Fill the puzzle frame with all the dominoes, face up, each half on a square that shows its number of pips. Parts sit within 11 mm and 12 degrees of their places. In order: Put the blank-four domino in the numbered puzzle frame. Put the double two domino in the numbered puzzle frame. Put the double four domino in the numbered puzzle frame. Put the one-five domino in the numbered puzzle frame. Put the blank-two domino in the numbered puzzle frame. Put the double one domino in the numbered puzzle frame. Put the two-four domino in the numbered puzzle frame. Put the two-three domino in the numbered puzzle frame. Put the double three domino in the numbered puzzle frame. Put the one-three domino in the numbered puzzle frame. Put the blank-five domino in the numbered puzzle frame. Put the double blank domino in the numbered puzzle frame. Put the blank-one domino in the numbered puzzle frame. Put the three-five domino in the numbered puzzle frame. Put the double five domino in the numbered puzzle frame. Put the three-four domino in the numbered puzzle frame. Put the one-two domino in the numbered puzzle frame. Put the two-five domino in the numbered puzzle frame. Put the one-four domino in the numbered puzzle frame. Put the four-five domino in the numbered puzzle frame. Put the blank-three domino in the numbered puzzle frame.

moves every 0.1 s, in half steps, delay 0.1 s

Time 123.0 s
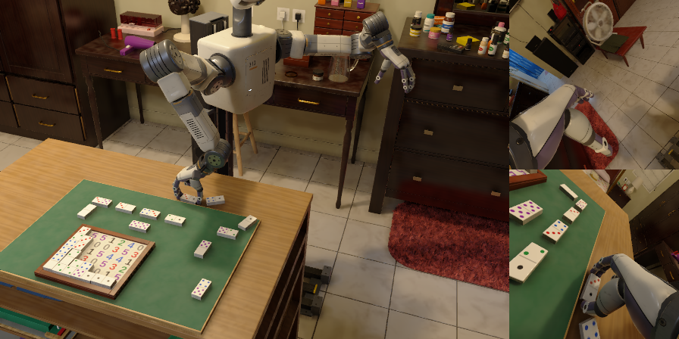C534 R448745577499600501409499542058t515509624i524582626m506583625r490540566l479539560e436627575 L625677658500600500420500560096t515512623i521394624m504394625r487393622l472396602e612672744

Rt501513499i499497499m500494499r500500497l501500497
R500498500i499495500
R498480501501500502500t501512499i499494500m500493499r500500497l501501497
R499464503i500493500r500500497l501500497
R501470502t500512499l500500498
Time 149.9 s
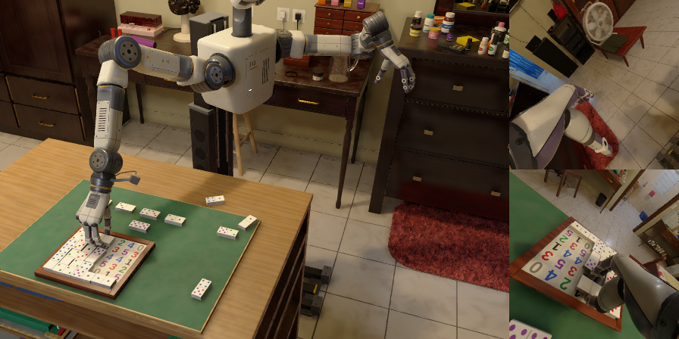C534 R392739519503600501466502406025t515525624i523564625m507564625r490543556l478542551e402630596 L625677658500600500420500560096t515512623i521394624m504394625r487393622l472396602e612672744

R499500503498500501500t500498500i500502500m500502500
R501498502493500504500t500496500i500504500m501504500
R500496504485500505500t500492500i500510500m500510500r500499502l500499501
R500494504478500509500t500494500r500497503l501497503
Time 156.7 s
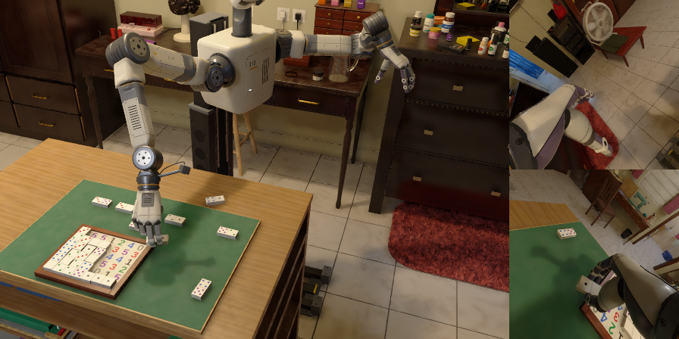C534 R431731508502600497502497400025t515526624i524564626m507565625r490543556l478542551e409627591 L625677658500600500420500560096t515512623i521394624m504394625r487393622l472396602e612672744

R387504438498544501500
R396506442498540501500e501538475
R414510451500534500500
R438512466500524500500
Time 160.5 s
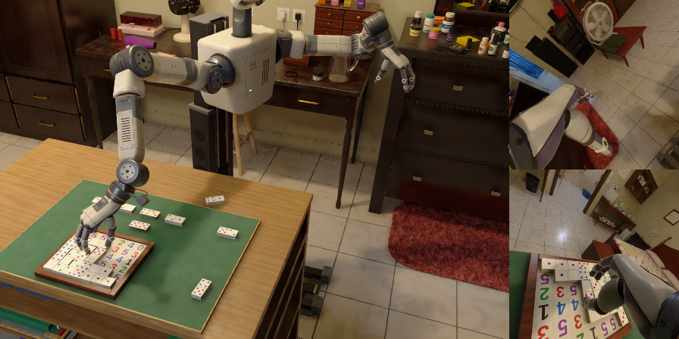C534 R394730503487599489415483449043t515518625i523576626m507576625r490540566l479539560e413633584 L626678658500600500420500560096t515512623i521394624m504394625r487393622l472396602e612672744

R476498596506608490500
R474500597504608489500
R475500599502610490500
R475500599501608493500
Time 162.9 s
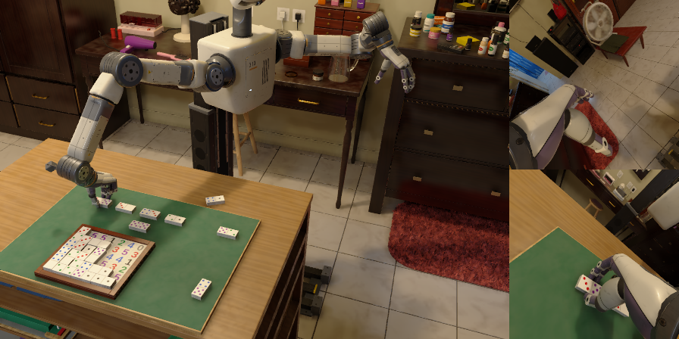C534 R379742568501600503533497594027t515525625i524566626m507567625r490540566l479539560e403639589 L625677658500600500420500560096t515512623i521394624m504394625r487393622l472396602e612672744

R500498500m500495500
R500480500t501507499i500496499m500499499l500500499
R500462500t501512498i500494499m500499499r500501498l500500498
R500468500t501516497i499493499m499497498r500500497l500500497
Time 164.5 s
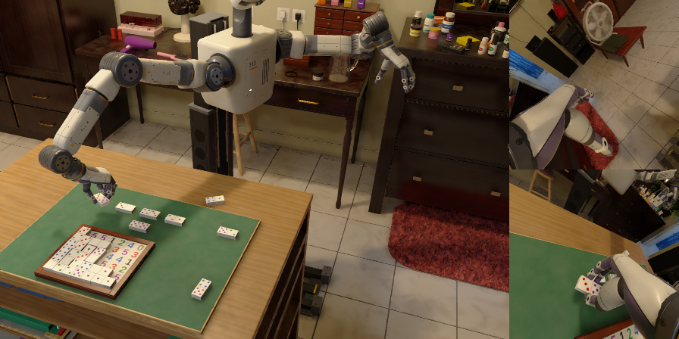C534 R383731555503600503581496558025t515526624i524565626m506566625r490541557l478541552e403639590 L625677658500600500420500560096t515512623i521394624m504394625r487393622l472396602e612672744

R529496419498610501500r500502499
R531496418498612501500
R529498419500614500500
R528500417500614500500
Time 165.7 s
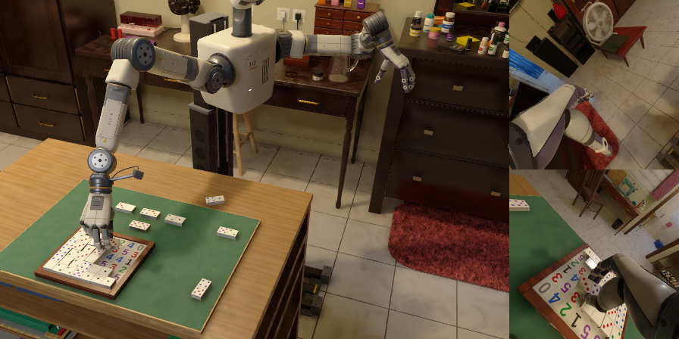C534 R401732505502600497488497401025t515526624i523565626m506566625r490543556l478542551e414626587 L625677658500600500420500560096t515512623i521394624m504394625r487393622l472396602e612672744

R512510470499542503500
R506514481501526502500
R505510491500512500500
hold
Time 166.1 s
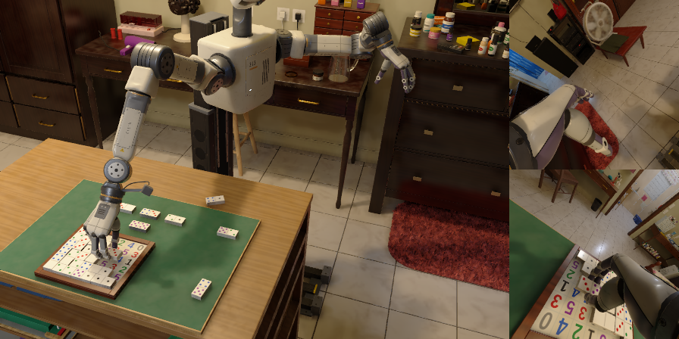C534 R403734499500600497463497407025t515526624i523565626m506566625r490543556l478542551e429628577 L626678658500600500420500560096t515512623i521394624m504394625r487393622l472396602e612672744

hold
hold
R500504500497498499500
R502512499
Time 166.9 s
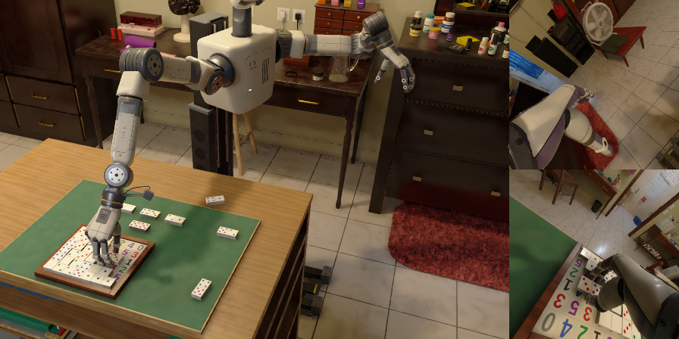C534 R403739499501600495464495407025t515526624i523565626m506566625r490543556l478542551e421631579 L625677658500600500420500561096t515512623i521394624m504394625r487393622l472396602e612672744

R500504500
hold
hold
hold
hold
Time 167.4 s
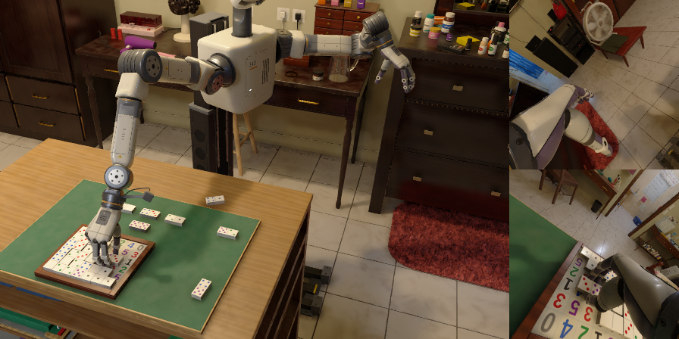C534 R403740499501600494464495407025t515526624i523565626m506566625r490543556l478542551e420633580 L625677658500600500420500560096t515512623i521394624m504394625r487393622l472396602e612672744

Rt501510498i499494498m500496499
R500500500t500503500i500498500m500499500
R500500500498500501500t500499500i500501500m500501500
R499500503494502501500t500497500i500503500m500503500e472504516
R499498503488502504500t500495500i500505500m500505500e444514532
R499496503483500506500t500491500i500512500m500509500r500498504l500499502
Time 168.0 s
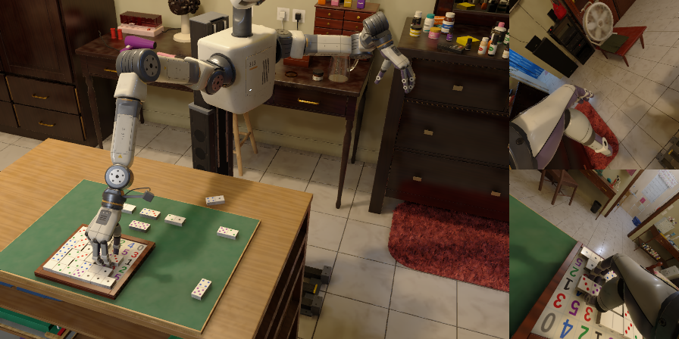C534 R403739499500600493463494407028t514524625i524566626m506567625r490543556l478542551e417633581 L626678658500600500420500561096t515512623i521394624m504394625r487393622l472396602e612672744

R501496502481498507500t501495500i500508500m500507500r500499503l501498505
R501496502479498508500i500504499r500498507e457522526
R500498491483500506500t500501500r500499504l500499502
R494500474r500500503l500500502
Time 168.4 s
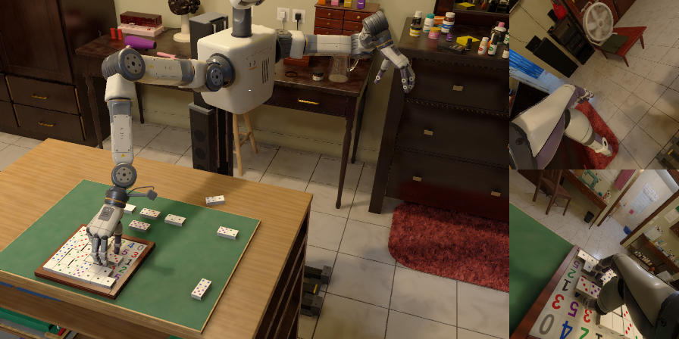C534 R403738499496598480465480409044t515517625i524576626m506576625r490541560l479540556e405637588 L625677658500600500420500560096t515512623i521394624m504394625r487393622l472396602e612672744

R490500467r500500502
R489500472r500500502
R495494485r500500502l500500502
R497482495r500500502
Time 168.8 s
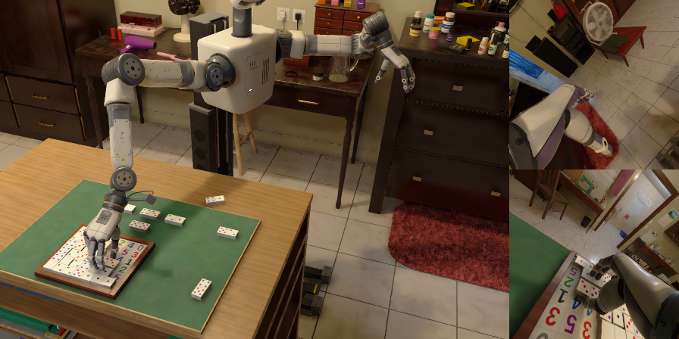C534 R401738494494597476465476410043t515518625i524576625m506576625r490541564l478540557e405640587 L625677658500600500420500560096t515512623i521394624m504394625r487393622l472396602e612672744

R502470508500500500500
R506468522504500498500r500499501l501500501
R513472545510498497500
R523480573518498496500
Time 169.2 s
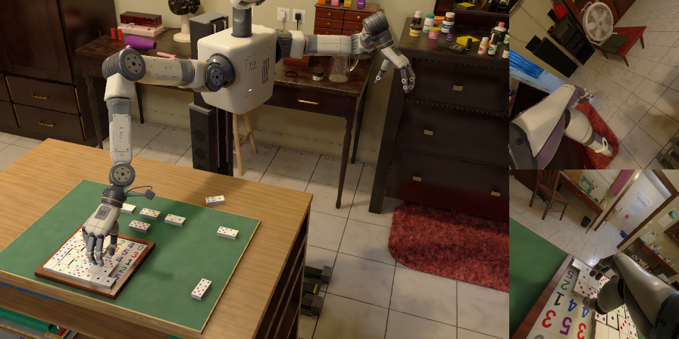C534 R401733495495597477464477409043t515518625i524576625m506576625r490541566l478539559e406636588 L625677658500600500420500560096t515512623i521394624m504394625r487393622l472396602e612672744

R530488597522498494500
R533492604520498495500e519434533
R533498607516498497500e510446538
R533504607514498497500
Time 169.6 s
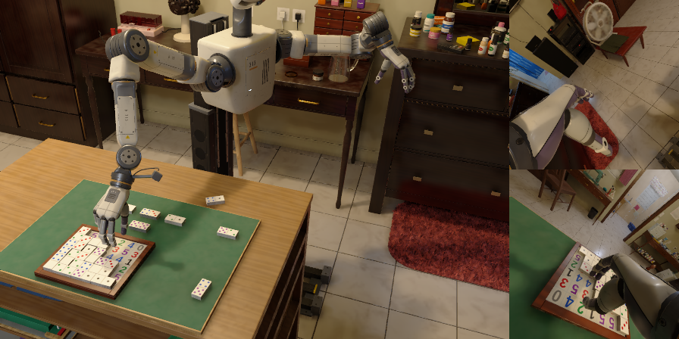C534 R407730513498599489465489407043t515518625i524576625m506576625r490540566l479539560e409623594 L625677658500600500420500560096t515512623i521394624m504394625r487393622l472396602e612672744

R531518599510498497500
R523534582506498499500
R518542558504498500500
R511536537
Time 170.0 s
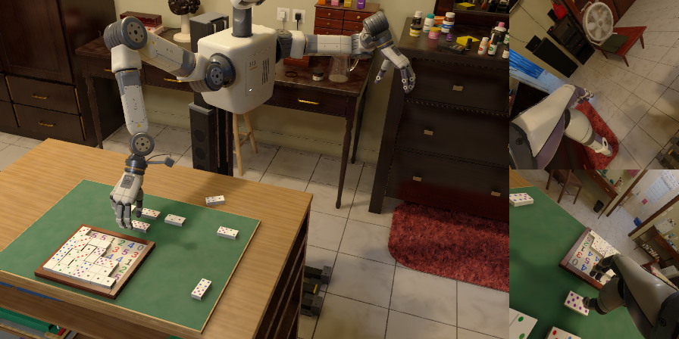C534 R413733533499600496466496406043t515518625i524576625m506576625r490540566l479539560e405619603 L626677658500600500420500560096t515512623i521394624m504394625r487393622l472396602e612672744

R506522517
R504510507
hold
hold
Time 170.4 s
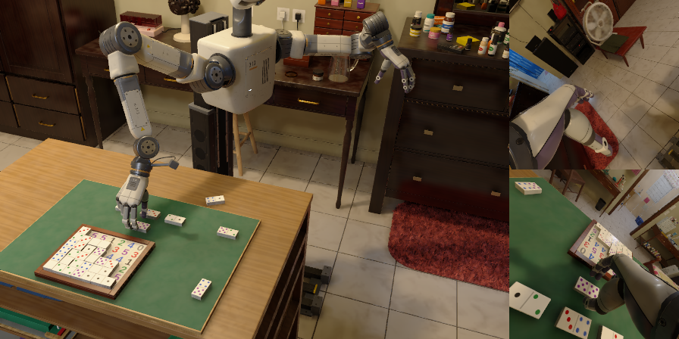C534 R415739539499600497467497406043t515518625i524576625m506576625r490540566l479539560e402622603 L625677658500600500420500560096t515512623i521394624m504394625r487393622l472396602e612672744

hold
R499512498t500506500i500495500m500495500
R500524500
R500522500t500506500i500495500m500495500
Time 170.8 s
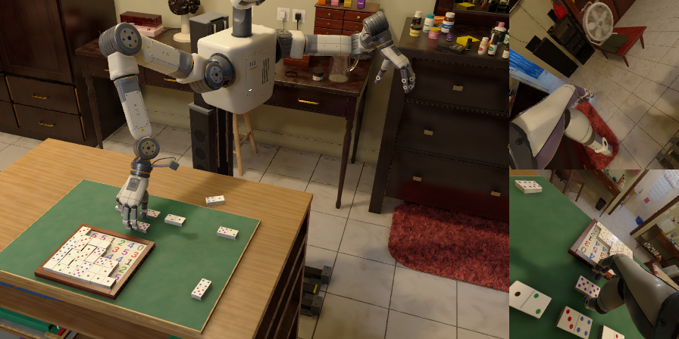C534 R415740539499600497467497406037t515521625i524573625m506573625r490540566l479539560e402623603 L625677658500600500420500560096t515512623i521394624m504394625r487393622l472396602e612672744

R500512500t500505500i500495500m500495500
R499504498t500505500i500495500m500495500
Rt500505500i500495500m500495500
Rt500502499i500499500m500499500
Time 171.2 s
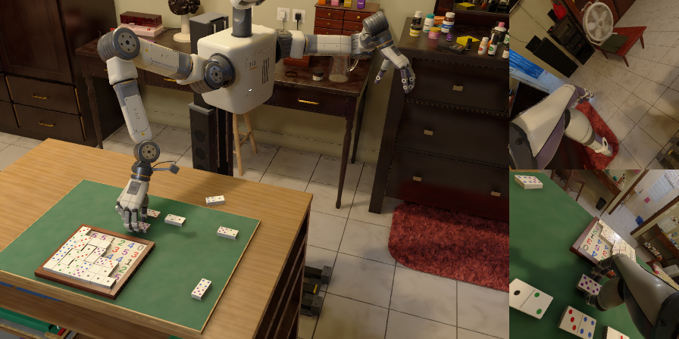C534 R415743538499600497467497406027t515526625i524568625m506568626r490540566l479539560e400626601 L625677658500600500420500560096t515512623i521394624m504394625r487393622l472396602e612672744

R500496500t501507498i500498499m500498499r500500499l500500499
R500478500t501511497i499496499m500496498r500500497l500500497
R500458500t501513497i499495499m500494498
R501464502t501512497r500500497l501500497
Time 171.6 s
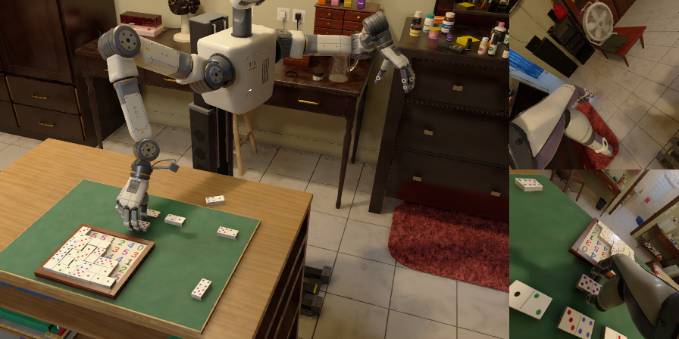C534 R415740538499600497467497406025t515527624i524568625m506567625r490540564l479539558e401624602 L625677658500600500420500560096t515512623i521394624m504394625r487393622l472396602e612672744

Ri499494498m500494498r500500497
Rr500500497l501501498
Rr500500497l500500498
hold
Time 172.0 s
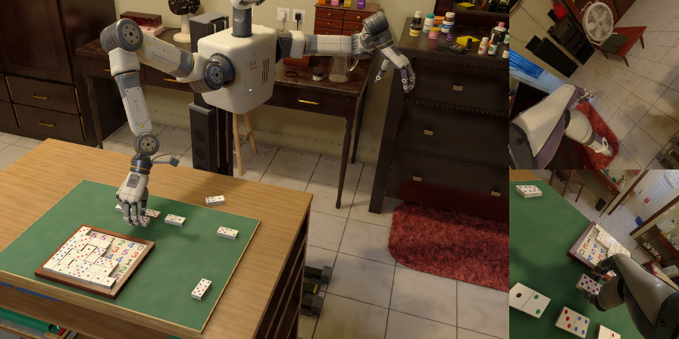C534 R415737539499600497467497406025t515528624i523567625m506567625r490540561l479540555e403621604 L625677658500600500420500560096t515512623i521394624m504394625r487393622l472396602e612672744

Ri500494499r500501497l500500498
R492490497
R479478493
R449474483501500502500r499501498l500501499
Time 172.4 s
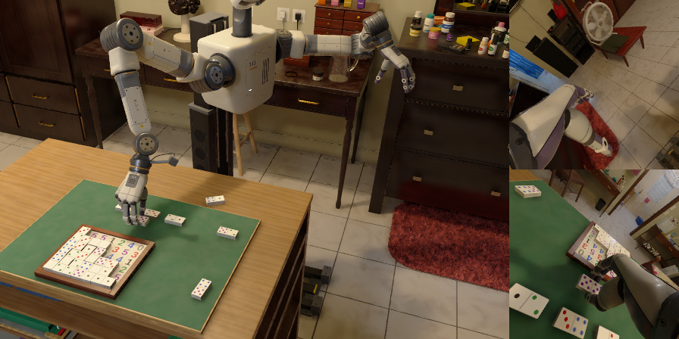C534 R414735538499600497467497406025t515528624i524567625m506567625r490541558l479540553e403620604 L625677658500600500420500560096t515512623i521394624m504394625r487393622l472396602e612672744

R414480471
R401492466500502504500
R409504469r500502499l500501499
R433512477
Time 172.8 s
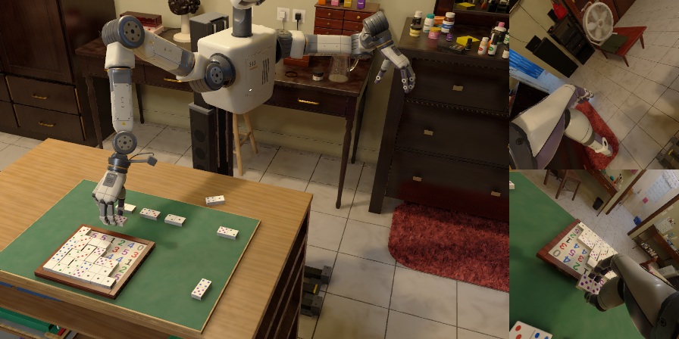C534 R397732533497600498466497406025t515528624i524567625m507567625r490541556l478541552e404618605 L625677658500600500420500560096t515512623i521394624m504394625r487393622l472396602e612672744

R460512486
R481512494
R494512496
R499514498
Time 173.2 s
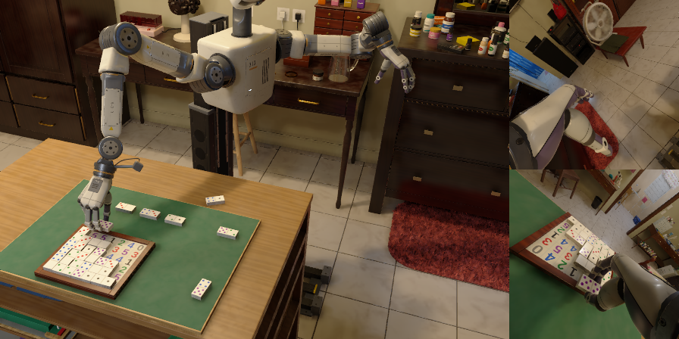C534 R389735530497600498466497406025t515528624i524567625m507567625r490543556l478542551e402622604 L625677658500600500420500560096t515512623i521394624m504394625r487393622l472396602e612672744

R498516501501500502500
R496516502
R496510502
R498504501
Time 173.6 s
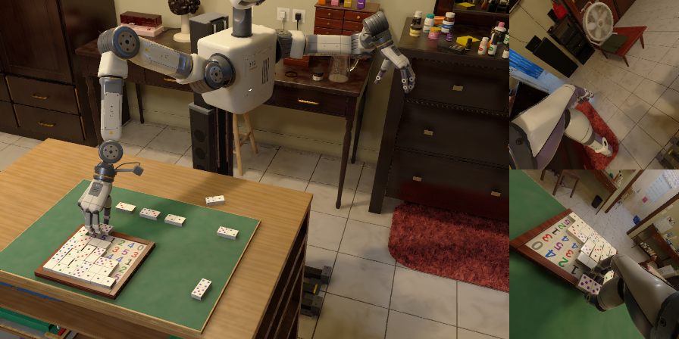C534 R389738530496600498466497406025t515528624i524567625m507567625r490543556l478542551e400625603 L625677658500600500420500560096t515512623i521394624m504394625r487393622l472396602e612672744

hold
hold
Rt500506499i500497499m500497499
Rt501500500i500499500m500499500
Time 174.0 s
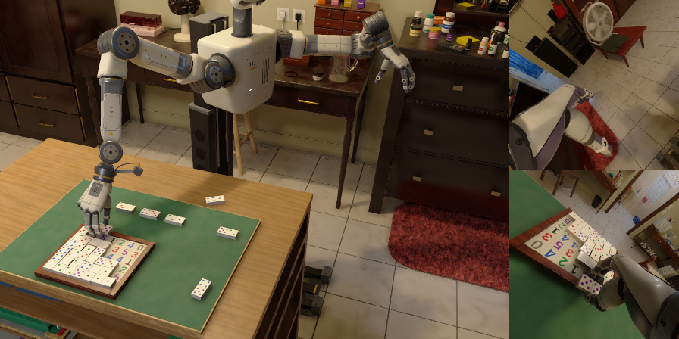C534 R389738530496600498466497406025t515528624i524567625m507567625r490543556l478542551e400625603 L625677658500600500420500560096t515512623i521394624m504394625r487393622l472396602e612672744

R500500500498500501500t500498500i500502500m500502500
R500498500492500502500t500496500i500505500m500504500e482508518
R499496503477500507500t500492500i500509500m500509500r500499502l500499501e453528545
R498494501464500513500i500506500m500507500r500497503l501497503
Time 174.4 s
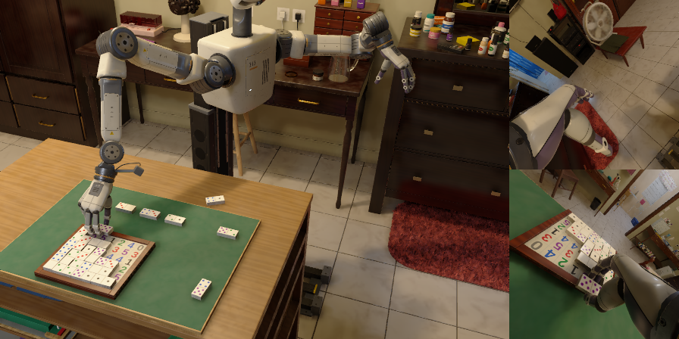C534 R389738530495600494467493406032t515524625i524571625m507571626r490543556l478542551e398626604 L626678658500600500420500560096t515512623i521394624m504394625r487393622l472396602e612672744

R495494485470500511500m500504500r500498506l500499504e454546538
R489498468r500499504l500499503
R489502463l500501504
R493502468m500499500r500500502
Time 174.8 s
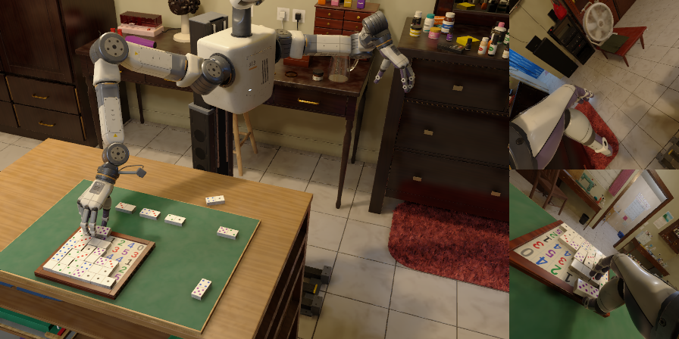C534 R387737525489597478467475409044t515517625i524575625m507576626r490540561l478540555e390633611 L625677658500600500420500560096t515512623i521394624m504394625r487393622l472396602e612672744

R495502480t501504500r500500502
Rt501509499r500500502l500500501
R496496493r500500502
R501484502t500502500r500500502
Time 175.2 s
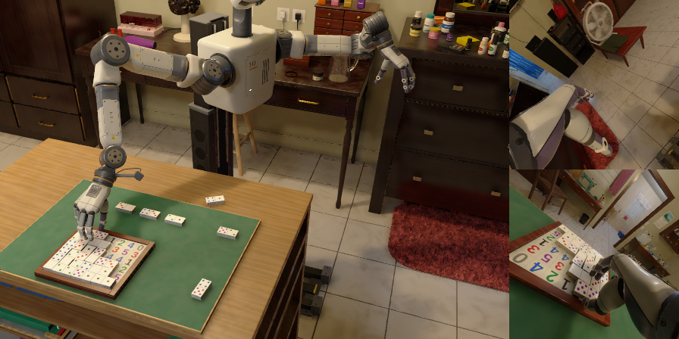C534 R386737522489597478467476409043t515518624i524575625m507575626r490540564l478540558e391634609 L625677658500600500420500560096t515512623i521394624m504394625r487393622l472396602e612672744

R511472513502500499500r500500502l501499501
R522470522505500497500
R544478539513500494500
R563486556518500491500l500500501
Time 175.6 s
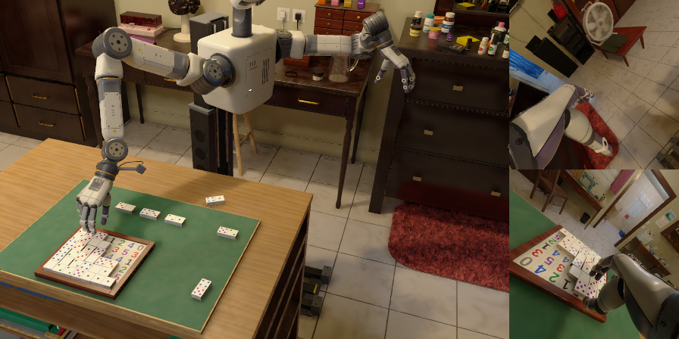C534 R389732525491598480467478408042t515518625i524575625m507575626r490540566l479539559e393629610 L625677658500600500420500560096t515512623i521394624m504394625r487393622l472396602e612672744

R577492569520500490500e541440502
R581494574516498492500e538448504
R579500575513498494500e527462509
R577506571511500495500e512478510
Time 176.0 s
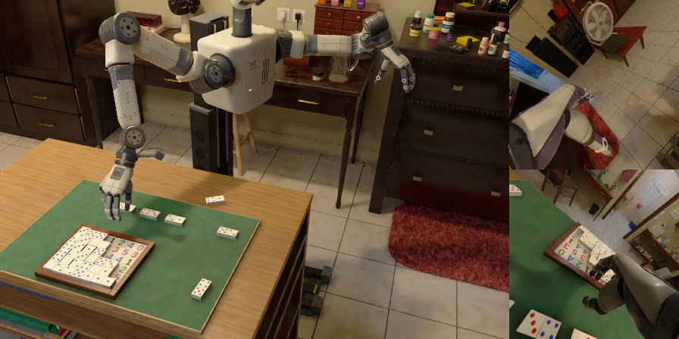C534 R405730540496600492467491406042t515518625i524575625m507575626r490540566l478540560e400618611 L626677658500600500420500560096t515512623i521394624m504394625r487393622l472396602e612672744

R567526563509500496500e495504503
R556542550e481528489
R537542535e481534485
R522526518e488524488
